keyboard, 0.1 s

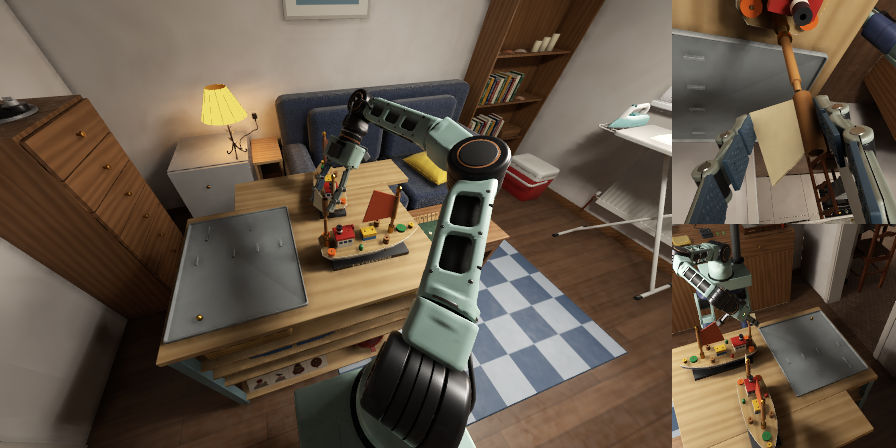R -37 444 548, -40 81 -42, 72 0 -69, 60. Base. Head -16 45. Camera 1533, 0 71 71, 100 0 0

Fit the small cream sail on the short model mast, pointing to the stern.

> f2 x10
